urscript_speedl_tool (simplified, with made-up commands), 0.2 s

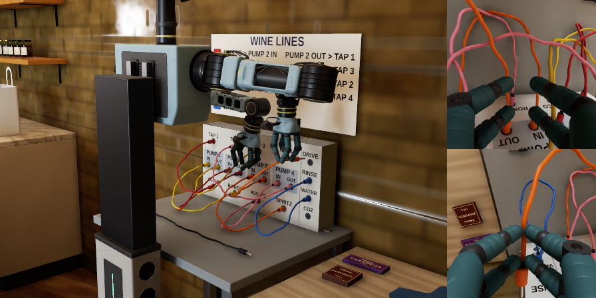R 199 371 1603, 0 100 0, -55 0 83, 0, tips 19 -6 132, 19 10 132, -19 11 132, -19 -8 131. L 72 441 1797, -21 96 21, -73 -29 62, 15, tips 19 16 131, 19 -15 131, -19 -15 131, -19 16 131. Base. Camera 663, 0 21 98, 100 -1 0

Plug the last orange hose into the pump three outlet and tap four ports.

right: speedl(in_tool([0.011, 0.078, -0.006, -0.01, -0.03, -0.12]), a=5)
right: rq_move(255)
right: set_thumb([0.000, 0.000, 0.000])
right: set_index([0.000, 0.000, 0.000])
right: set_middle([0.000, 0.000, 0.000])
right: set_ring([0.000, 0.000, 0.000])
left: speedl(in_tool([0.082, 0.170, 0.039, 0.13, 0.18, -0.62]), a=5)
left: rq_move(220)
left: set_thumb([0.000, 0.000, 0.000])
left: set_index([0.000, 0.000, 0.000])
left: set_middle([0.000, 0.000, 0.000])
left: set_ring([0.000, 0.000, 0.000])
set_base([0.000, 0.000, 0.00])
